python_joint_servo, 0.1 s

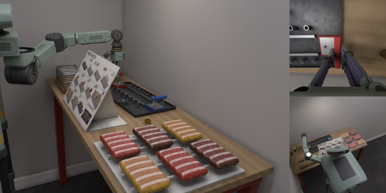R joints -63 104 88 75 76 95 162, 774 247 69, 1 -1 -100, -10 100 -1, 15. Torso joints 611. Base. Camera 220 -1286 505, 42 84 -34, 90 -43 5
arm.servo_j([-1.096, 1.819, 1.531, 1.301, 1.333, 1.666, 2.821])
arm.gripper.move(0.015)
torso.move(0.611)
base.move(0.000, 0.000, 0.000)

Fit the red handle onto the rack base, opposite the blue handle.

arm.servo_j([-1.096, 1.814, 1.533, 1.306, 1.338, 1.656, 2.818])
arm.gripper.move(0.000)
